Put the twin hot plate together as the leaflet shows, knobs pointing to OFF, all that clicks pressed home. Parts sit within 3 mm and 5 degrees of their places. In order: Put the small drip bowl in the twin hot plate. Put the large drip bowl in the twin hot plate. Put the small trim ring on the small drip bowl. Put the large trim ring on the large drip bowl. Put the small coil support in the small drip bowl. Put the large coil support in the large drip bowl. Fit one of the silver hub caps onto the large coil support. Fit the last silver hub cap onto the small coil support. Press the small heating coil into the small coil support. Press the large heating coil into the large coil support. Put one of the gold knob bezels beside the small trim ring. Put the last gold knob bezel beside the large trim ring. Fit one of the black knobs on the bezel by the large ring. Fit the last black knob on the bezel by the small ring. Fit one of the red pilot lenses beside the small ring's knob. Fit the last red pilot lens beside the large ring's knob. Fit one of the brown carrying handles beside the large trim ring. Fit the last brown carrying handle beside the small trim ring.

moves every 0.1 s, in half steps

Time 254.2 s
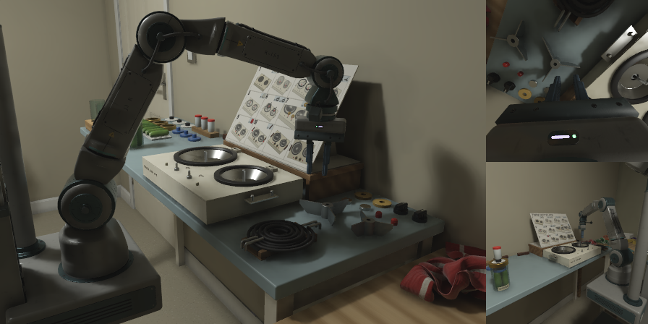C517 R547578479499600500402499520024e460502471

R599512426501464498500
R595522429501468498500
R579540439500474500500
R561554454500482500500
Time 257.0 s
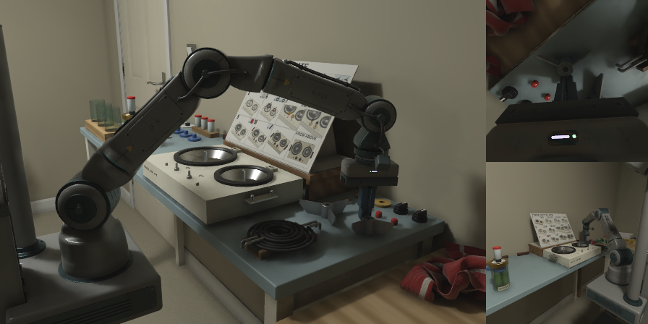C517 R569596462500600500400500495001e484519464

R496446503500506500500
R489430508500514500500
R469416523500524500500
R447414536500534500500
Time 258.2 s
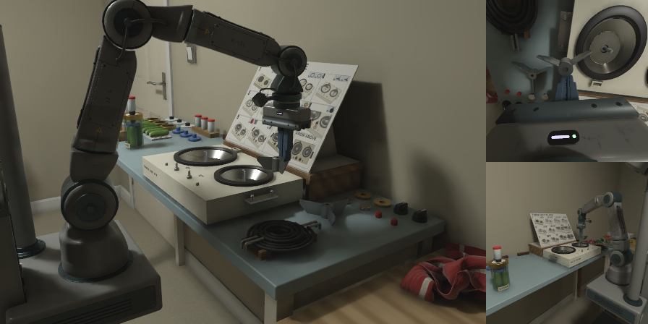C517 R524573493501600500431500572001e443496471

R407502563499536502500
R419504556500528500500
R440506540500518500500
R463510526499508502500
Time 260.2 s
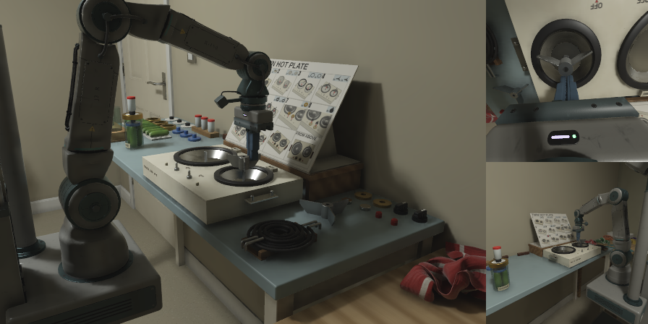C517 R507577505501600500447500585001e431493469

R501510498
R501512498
R500512500
R500510500
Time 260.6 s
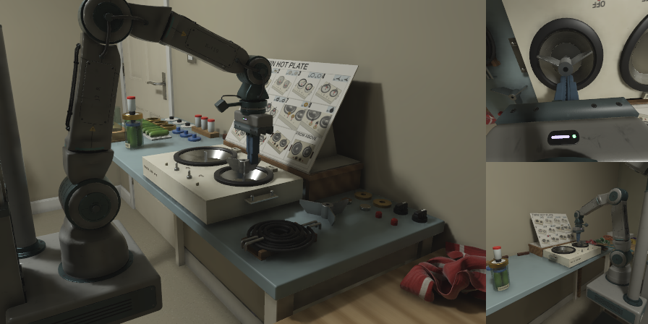C517 R507579505501600500447500585001e432493470

R500510500
R500510500
R500510500
R500510500
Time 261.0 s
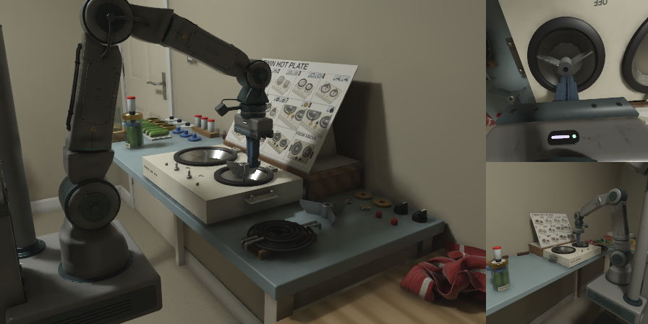C517 R507582505501600500447500585001e432493470

R500512500
R500512500
R498512499
R498510499
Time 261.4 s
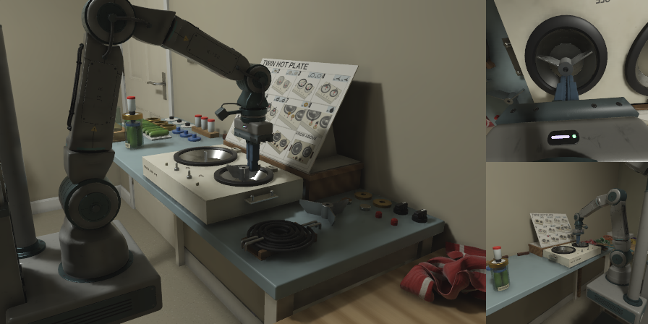C517 R507584505501600500447500585001e433493470

R500510500
R500510500
R500510500
hold
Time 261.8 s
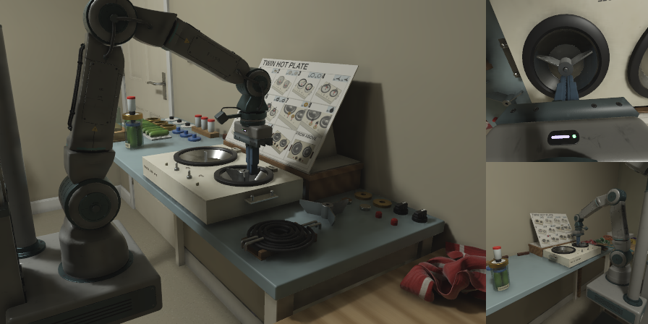C517 R507586505501600500447500585001e434493471

hold
hold
R500500500500500500517
hold
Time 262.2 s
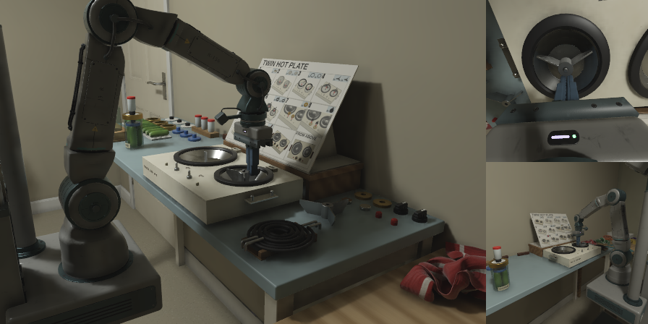C517 R507587505501600500447500585016e434493471

hold
hold
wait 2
R500484500
R505468498
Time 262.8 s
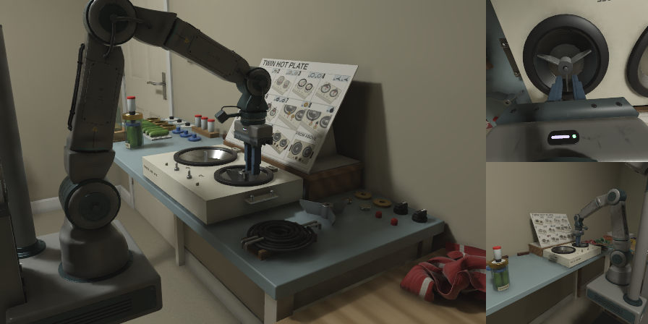C517 R507585505501600500447500585018e433493471

R526462488
R553466475
R582478460
R603488450
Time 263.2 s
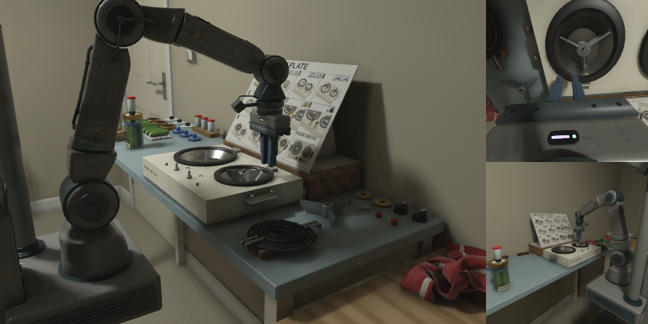C517 R520578499501600500447500585018e438494472

R614496445
R616502446
R614512445500500500500
R609524446
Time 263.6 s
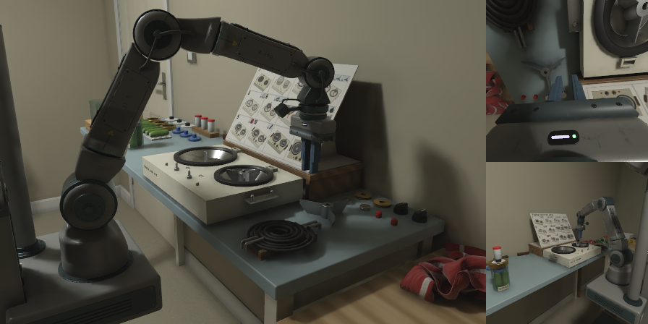C517 R544579486500600500446500584018e457501474

R591540456
R568554466
R537552483
R514542494
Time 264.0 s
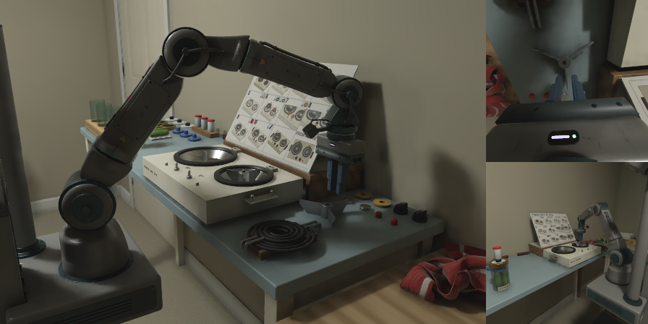C517 R557590480500600500446500584018e471510474

R503522499
hold
hold
hold
hold
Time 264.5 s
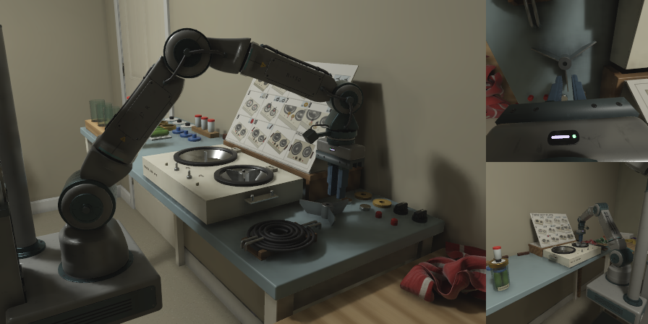C517 R557592480500600500446500584018e472510474

R501512498500498500500
R499524497
R499528497
R499522497
